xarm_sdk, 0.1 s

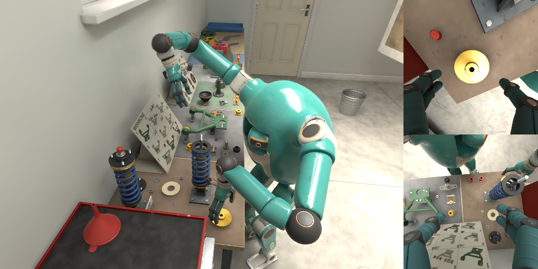R 384 -197 409, -30 22 -93, 58 81 0, 94, tips 0 -56 145, 12 55 147, -12 55 146. L 383 154 74, 0 2 -100, -91 -42 -1, 105, tips 0 62 146, 12 -61 147, -12 -61 147. Base. Camera 741 686 895, -36 -73 -58, -90 44 0
right.set_servo_cartesian([383.5, -197.1, 408.8, 179.9, -21.9, 144.3])
right.set_gripper_position(633)
right.move_thumb(0.0, -56.0, 145.4)
right.move_index(11.5, 55.0, 146.8)
right.move_middle(-11.5, 55.1, 146.3)
left.set_servo_cartesian([383.4, 154.3, 74.0, -179.6, 0.8, -65.0])
left.set_gripper_position(710)
left.move_thumb(0.0, 61.7, 145.6)
left.move_index(11.5, -60.6, 146.6)
left.move_middle(-11.5, -60.6, 146.6)
base.move(0.0, 0.0, 0.0)

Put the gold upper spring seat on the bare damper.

right.set_servo_cartesian([383.6, -196.8, 408.6, 179.9, -21.9, 144.3])
right.set_gripper_position(637)
right.move_thumb(0.0, -56.1, 145.3)
right.move_index(11.5, 55.3, 146.7)
right.move_middle(-11.5, 55.6, 147.0)
left.set_servo_cartesian([384.3, 152.5, 62.0, -179.6, 0.8, -65.0])
left.set_gripper_position(714)
left.move_thumb(0.0, 61.9, 145.6)
left.move_index(11.5, -61.5, 147.0)
left.move_middle(-11.5, -61.5, 147.0)
base.move(-0.1, 0.0, 0.0)
